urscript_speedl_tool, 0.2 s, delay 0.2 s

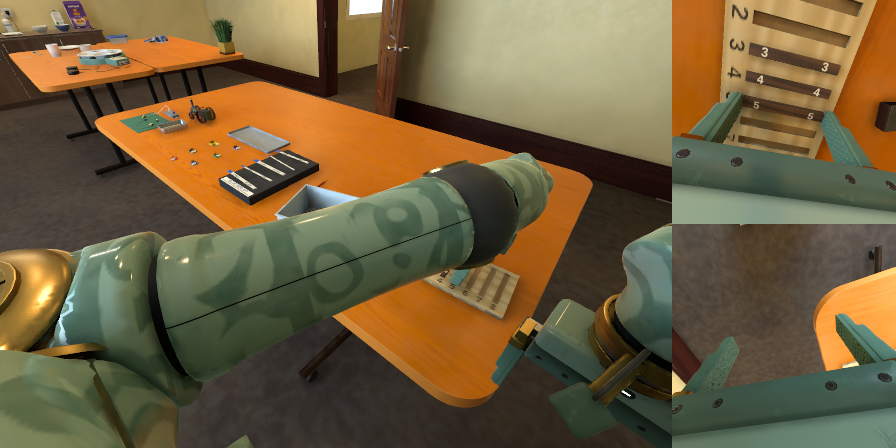R 224 337 110, 1 100 -1, -66 1 75, 110. L 269 459 431, -12 99 6, 62 2 78, 89. Camera 1225, 0 63 78, 100 0 0

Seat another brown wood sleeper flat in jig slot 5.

speedl(in_tool([0.000, 0.000, 0.000, 0.00, 0.00, 0.00]), a=5) # right
rq_move(0) # right
speedl(in_tool([0.007, -0.002, 0.011, -0.01, -0.30, 0.00]), a=5) # left
rq_move(57) # left
